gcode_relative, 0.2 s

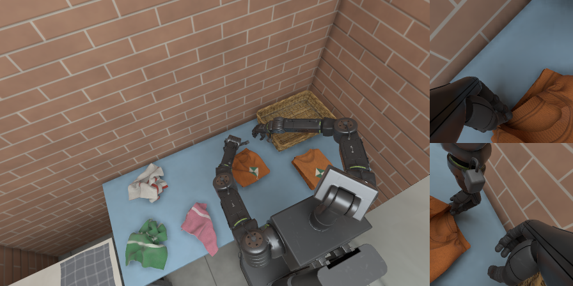R 614 -134 132, 0 1 -100, 86 50 0, 22, tips 12 22 104, 18 57 105, 3 56 105, -10 57 102, -23 58 92. L 622 21 38, -34 -1 -94, -94 0 34, 0, tips 11 -40 103, 19 -37 104, 1 -42 107, -10 -38 102, -23 -40 92. Base. Camera -13 329 1328, 50 -16 -85, -41 -91 -7

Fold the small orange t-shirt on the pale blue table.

T1 G91 G1 X0.0 Y0.0 Z0.0 A0.0 B0.0 C0.0 S22.0
T2 G91 G1 X2.5 Y1.4 Z-0.9 A0.4 B-0.3 C0.0 S0.0
